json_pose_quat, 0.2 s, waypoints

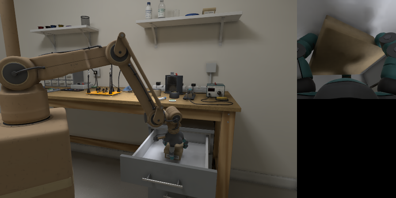R 687 -47 589, 21 22 -95, 68 67 30, 104, tips 0 -61 120, 54 31 120, -54 31 120. Camera 152 -798 1039, 44 88 -19, 89 -45 0
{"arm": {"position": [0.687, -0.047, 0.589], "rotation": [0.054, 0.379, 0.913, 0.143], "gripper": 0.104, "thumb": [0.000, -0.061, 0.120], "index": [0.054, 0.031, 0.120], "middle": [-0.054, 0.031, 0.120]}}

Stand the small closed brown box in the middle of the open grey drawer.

{"arm": {"position": [0.687, -0.046, 0.582], "gripper": 0.089, "thumb": [0.000, -0.057, 0.121], "index": [0.041, 0.028, 0.120], "middle": [-0.041, 0.027, 0.120]}}
